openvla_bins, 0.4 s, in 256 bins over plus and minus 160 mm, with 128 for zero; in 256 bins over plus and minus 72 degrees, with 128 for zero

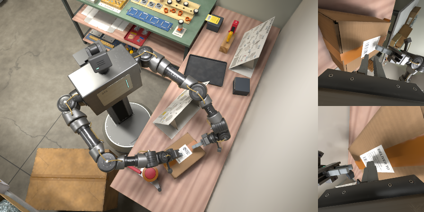R 140 318 1414, 65 8 75, -69 46 56, 0. L 230 262 1402, -78 47 42, -47 0 -88, 15. Base. Camera 2342, -2 -38 -92

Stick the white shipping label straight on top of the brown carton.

133 127 136 128 128 128 1 138 114 116 128 128 128 52 128 128 128
